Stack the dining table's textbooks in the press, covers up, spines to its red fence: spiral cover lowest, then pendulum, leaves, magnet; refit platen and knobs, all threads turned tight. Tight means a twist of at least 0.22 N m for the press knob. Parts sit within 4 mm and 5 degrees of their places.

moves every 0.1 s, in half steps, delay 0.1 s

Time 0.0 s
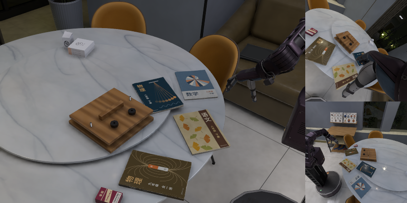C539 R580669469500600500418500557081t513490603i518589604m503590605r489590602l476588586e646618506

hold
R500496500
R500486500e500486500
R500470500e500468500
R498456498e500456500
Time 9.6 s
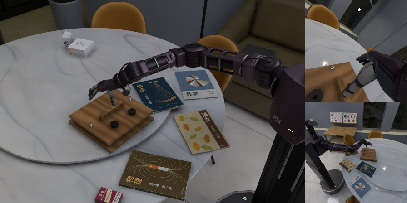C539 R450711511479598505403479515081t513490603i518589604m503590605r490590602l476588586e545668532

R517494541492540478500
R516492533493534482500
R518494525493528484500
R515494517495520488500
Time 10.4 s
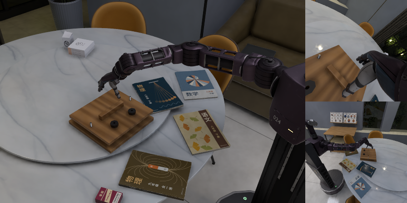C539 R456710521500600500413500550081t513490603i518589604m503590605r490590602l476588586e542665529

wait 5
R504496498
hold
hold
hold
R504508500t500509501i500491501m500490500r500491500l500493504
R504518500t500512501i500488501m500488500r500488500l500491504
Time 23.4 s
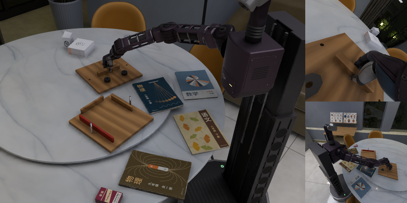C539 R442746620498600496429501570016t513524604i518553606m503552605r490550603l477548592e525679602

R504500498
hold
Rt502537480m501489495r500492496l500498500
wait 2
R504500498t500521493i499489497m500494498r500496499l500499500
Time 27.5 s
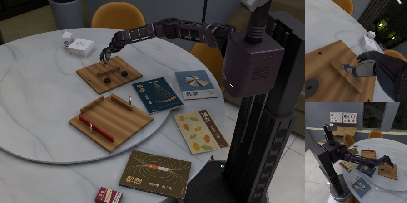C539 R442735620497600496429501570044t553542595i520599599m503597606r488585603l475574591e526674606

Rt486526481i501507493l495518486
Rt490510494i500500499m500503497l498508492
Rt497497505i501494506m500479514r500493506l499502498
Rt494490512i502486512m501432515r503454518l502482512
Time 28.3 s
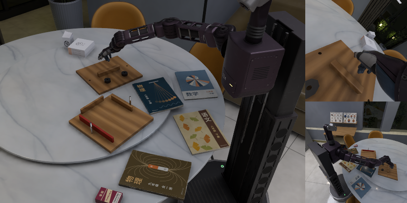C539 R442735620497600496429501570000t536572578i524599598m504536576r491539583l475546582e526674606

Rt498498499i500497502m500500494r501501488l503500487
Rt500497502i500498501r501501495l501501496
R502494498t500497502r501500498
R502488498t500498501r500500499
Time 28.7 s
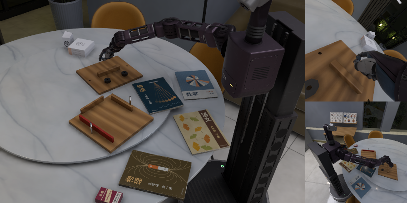C539 R442735620497600496429501570000t528567579i524593602m505534554r491532551l482531548e526674606

R502478500r500500499l500500499e498484504
R504468500
R504466500
R502472498
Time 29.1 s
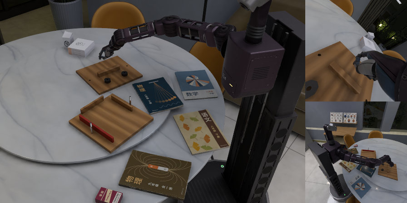C539 R442731620497600496429501570000t528566580i524592602m504534554r492531549l482531546e527672607

R502482498
hold
hold
hold
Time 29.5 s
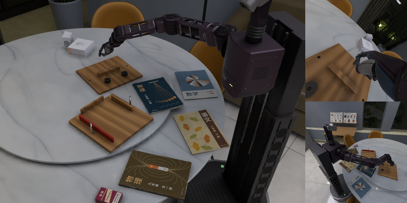C539 R442727620497600496429501570000t528565580i524592602m504534554r492531549l481531546e527670608

B499502500
B497509501
B493518502
B489528502
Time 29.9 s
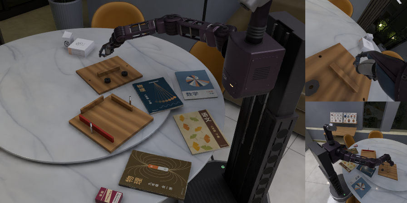C539 R443728618497600495428501570000t528565580i524592602m504534554r492531549l481531546e528670607

B485537503
B482546503
B480553504
B478558505
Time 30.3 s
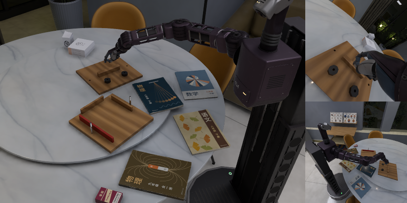C539 R453728602497600496428501569000t528565580i524592602m504534554r492531549l481531546e537670593

B476560505
B474563505
B474565505
B475564505
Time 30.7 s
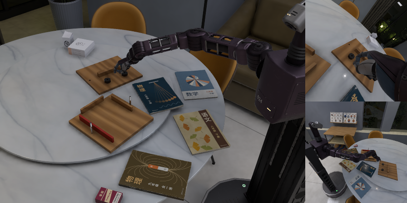C539 R469728577497600496427501568000t528565580i524592602m504534554r492531549l481531546e553670570

B476562505
B477558505
B480552504
B483545504
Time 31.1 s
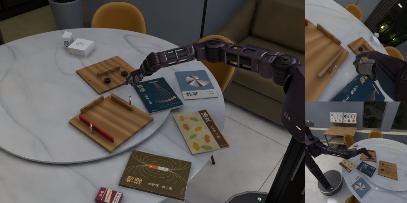C539 R485727552497600496426501567000t528565580i524592602m504534554r492531549l481531546e569670546

B485539503
B488530502
B492520501
B496510501
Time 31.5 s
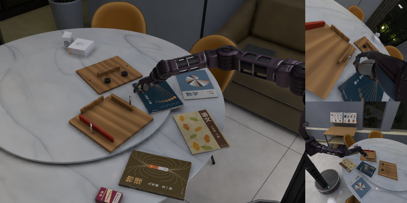C539 R495727538497600496425501566000t528565580i524592602m504534554r492531549l481531546e580670532

hold
hold
hold
hold
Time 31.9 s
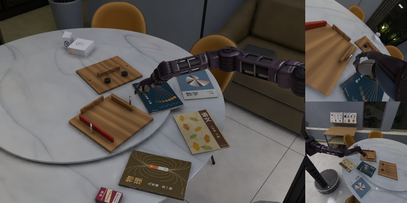C539 R495728538498600496425501566000t528565580i524592602m504534554r492531549l481531546e581670529

hold
hold
hold
R508506497500498498500
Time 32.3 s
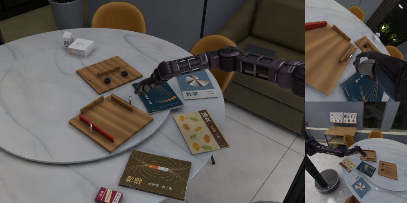C539 R495727537497600496425501566000t528565580i524592602m504534554r492531549l481531546e581670529

R518514495500496496500
R529526492500492494500
R539534489497490492500
R545540489497490490500
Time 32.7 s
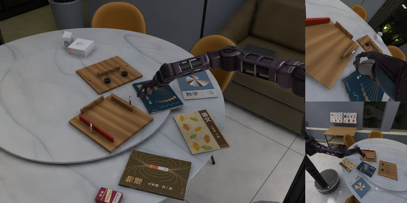C539 R499732536501600495423504563000t528565580i524592602m504534554r492531549l481531546e583671531

R543540489499490490500
R533532492499490492500
R524520492498494494500
R514510495
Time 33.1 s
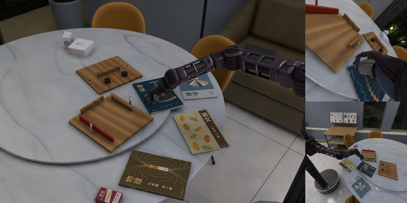C539 R507739535507600495419509558000t528565580i524592602m504534554r492531549l481531546e587672535

R506502498
hold
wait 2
R500510498
R500526500
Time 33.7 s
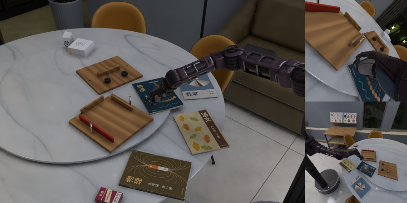C539 R508740534508599494419510558000t528565580i524592602m504534554r492531549l481531546e588672535

R500540500
R500544500
R502536500
R504524500
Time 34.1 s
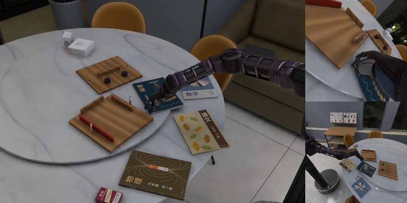C539 R508747535508599494419510558000t528565580i524592602m504534554r492531549l481531546e586675533

R506510500
R510502501
R521498507
R531498512
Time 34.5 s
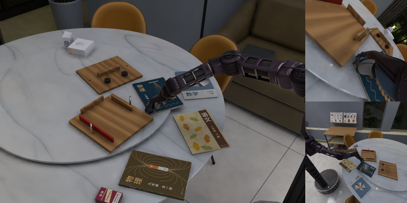C539 R509751535508599494419510558000t528565580i524592602m504534554r492531549l481531546e586677533

R545498517
R556498520
R560498522
R558498520i499499500
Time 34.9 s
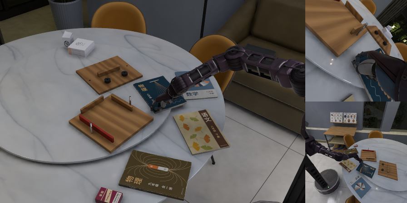C539 R517751538508600494419510558000t528565580i525593602m504534554r492531549l481531546e593674539

R547498517
R537498513i498499500
R523498508
R512496503i499499501
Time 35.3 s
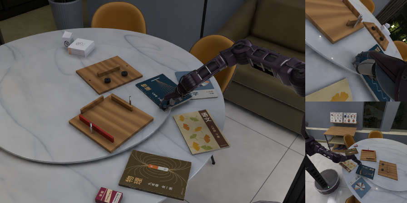C539 R527751542508600494419510557000t528565580i524592602m504534554r492531549l481531546e600670544

R500492498i499500501
R492484495
R487468493i500501500
R489452493500498500500
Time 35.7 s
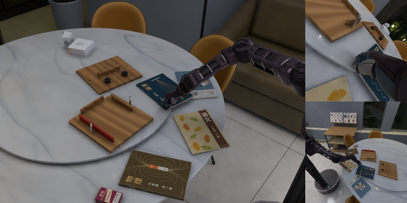C539 R527749543508600494419510558000t528565580i523592603m504534554r492531549l481531546e601669545

R494452494
R498462496
R498478498
hold
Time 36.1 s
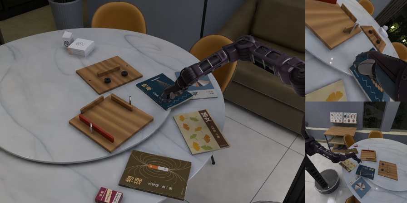C539 R526740542508600494418510557000t528565580i524593602m504534554r492531549l481531546e602666546

hold
R502498498
hold
R497498490
R490500477500498500500
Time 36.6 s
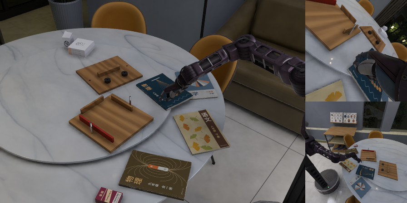C539 R525739542508599494418510557000t528565580i524593602m504534554r492531549l481531546e602666546

R479500453500492500500
R465500430502488500500
R456500413502484500500e452518467
R451500403500484500500
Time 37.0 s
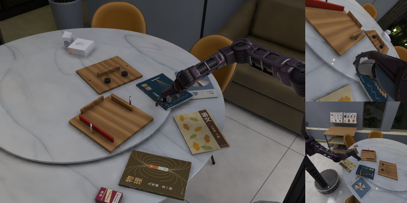C539 R520739531509600495415510552000t528565580i524593602m504534554r492531549l481531546e598668543

R449498401500484500500
R451500401500484500500
R449500399500482502500
R451498399500482502500
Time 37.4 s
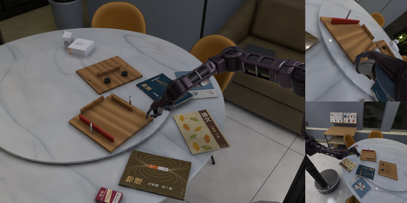C539 R509740511510599496409510541000t528565580i524593602m504534554r492531549l481531546e586673534

R451498399500484500500
R451500399500484500500
R451500401500484502500
R455500407500484502500e456506423
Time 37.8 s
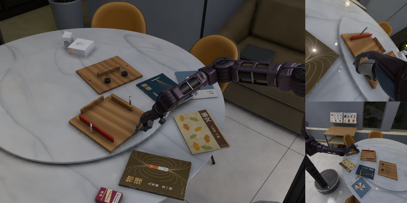C539 R498740490510599497405511530000t528565580i524593602m504534554r492531549l481531546e575677520

R462498421500486502500
R472498442500490502500
R486498467
R497498486500498500500
